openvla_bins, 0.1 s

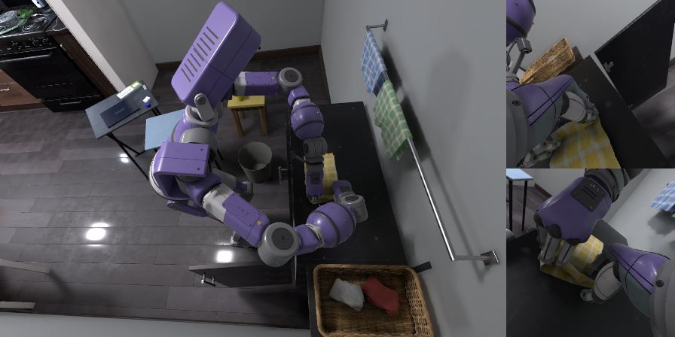R 335 115 971, 15 42 89, 2 -90 43, 34, tips 15 22 125, 21 71 125, 4 71 125, -12 72 122. L 236 113 991, 14 52 84, 4 -86 52, 0, tips 12 -43 125, 22 -46 124, 4 -51 126, -13 -47 122. Base. Camera 1750, -15 -52 -84

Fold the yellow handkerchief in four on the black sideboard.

128 128 125 130 128 128 91 128 128 128 128 128 128 128 128 128 128 128 128 128 128 128 128 128 128 0 128 128 128 128 128 128 128 128 128 128 128 128 128 128 128
